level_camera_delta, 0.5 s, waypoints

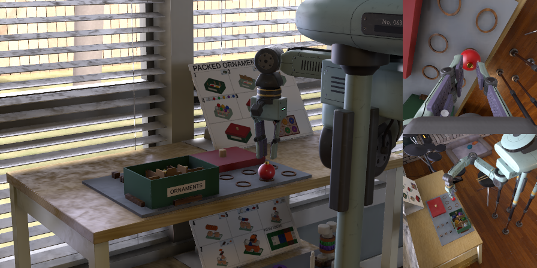R 176 472 1729, 0 100 0, 85 0 -52, 22. Base. Camera 558, 0 24 97, 100 0 0

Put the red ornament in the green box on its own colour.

R500515500500494500486
